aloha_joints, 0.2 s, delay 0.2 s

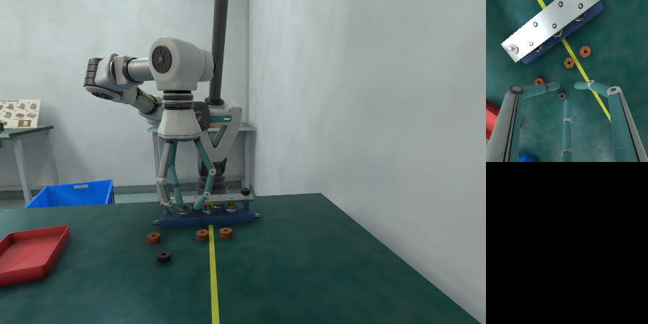R joints 136 37 -110 79 111 -91 25, 759 -267 105, -1 1 -100, 97 23 -1, 37, tips 0 -25 199, 22 12 199, -22 12 199. Torso joints 118. Base. Camera 1295 -349 329, -90 37 -24, 38 93 0
[2.378, 0.649, -1.921, 1.384, 1.939, -1.583, 0.441, 0.21, 0.000, -0.025, 0.199, 0.022, 0.012, 0.199, -0.022, 0.012, 0.199, 0.118, 0.000, 0.000, 0.000]

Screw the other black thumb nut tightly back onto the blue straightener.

[2.232, 0.677, -1.866, 1.267, 1.829, -1.557, -0.456, 0.21, 0.000, -0.025, 0.199, 0.021, 0.012, 0.199, -0.022, 0.012, 0.199, 0.119, 0.000, 0.000, 0.000]
